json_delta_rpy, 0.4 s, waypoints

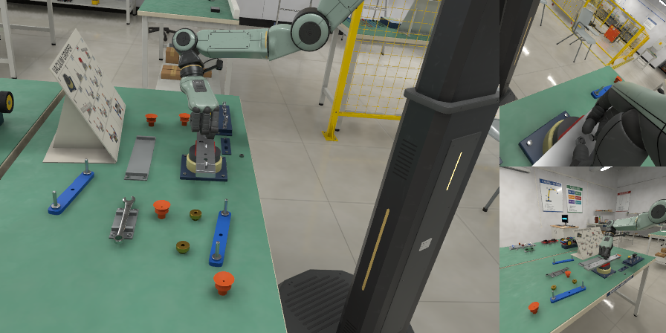R 323 418 891, -6 1 -100, -98 17 6, 9, tips 22 37 129, 23 76 131, 8 53 89, -13 49 79. Base. Camera -645 1004 1432, 69 -54 -48, -56 -82 11

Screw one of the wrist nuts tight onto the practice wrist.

{"arm": {"position": {"x": 0.0, "y": 0.2, "z": -0.2}, "rotation": {"roll": -0.1, "pitch": 0.0, "yaw": -0.1}, "grip": 0.01, "thumb": {"thumb_x": 0.0, "thumb_y": 4.0, "thumb_z": 0.0}, "index": {"index_x": 1.0, "index_y": -7.9, "index_z": 0.1}, "middle": {"middle_x": 0.0, "middle_y": -0.4, "middle_z": -0.2}, "ring": {"ring_x": 0.0, "ring_y": 0.0, "ring_z": -0.6}}}
